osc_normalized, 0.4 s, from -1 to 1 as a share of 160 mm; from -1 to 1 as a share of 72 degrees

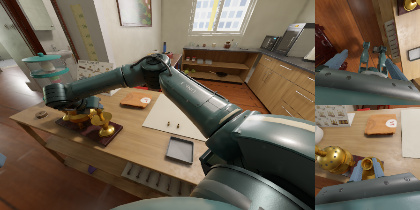R 609 -64 206, 57 -40 -71, -57 -82 0, 29. L 314 160 355, 0 0 -100, 0 -100 0, 110. Base. Head -37 36. Camera 99 -52 518, 65 -49 -59, -60 -80 0

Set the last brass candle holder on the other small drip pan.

[-0.001, 0.004, 0.012, 0.036, 0.080, 0.259, 0.20, 0.000, 0.000, 0.000, 0.000, 0.000, 0.000, -1.00, 0.000, 0.000, 0.000, 0.000, 0.000]
